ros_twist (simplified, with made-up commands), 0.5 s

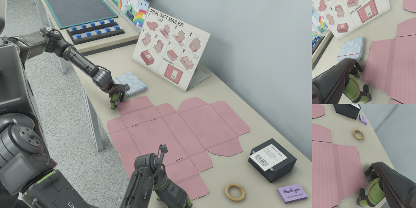R 420 -289 799, -8 9 -99, 68 -72 -12, 24, tips 16 20 106, 16 75 107, 6 43 74, -10 40 66, -21 39 60. L 427 278 800, -10 -9 -99, -71 -69 14, 25, tips 16 -19 106, 16 -75 108, 6 -44 74, -10 -40 66, -21 -39 59. Base. Camera 149 -746 1733, 32 68 -66, 90 -43 -1

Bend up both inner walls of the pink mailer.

right_twist: {linear: {x: -0.001, y: 0.009, z: 0.002}, angular: {x: 0.02, y: 0.01, z: 0.00}}
right_gripper: {position: 0.023}
right_thumb: {thumb_x: 0.000, thumb_y: 0.000, thumb_z: 0.000}
right_index: {index_x: 0.001, index_y: -0.005, index_z: 0.000}
right_middle: {middle_x: 0.000, middle_y: 0.000, middle_z: 0.000}
right_ring: {ring_x: 0.000, ring_y: 0.000, ring_z: 0.000}
right_little: {little_x: 0.000, little_y: 0.000, little_z: 0.000}
left_twist: {linear: {x: -0.002, y: -0.008, z: 0.002}, angular: {x: 0.00, y: 0.00, z: 0.00}}
left_gripper: {position: 0.024}
left_thumb: {thumb_x: 0.000, thumb_y: 0.000, thumb_z: 0.000}
left_index: {index_x: 0.001, index_y: 0.005, index_z: -0.001}
left_middle: {middle_x: 0.000, middle_y: 0.000, middle_z: 0.000}
left_ring: {ring_x: 0.000, ring_y: 0.000, ring_z: 0.000}
left_little: {little_x: 0.000, little_y: 0.000, little_z: 0.000}
cmd_vel: {linear: {x: 0.000, y: 0.000}, angular: {z: 0.000}}
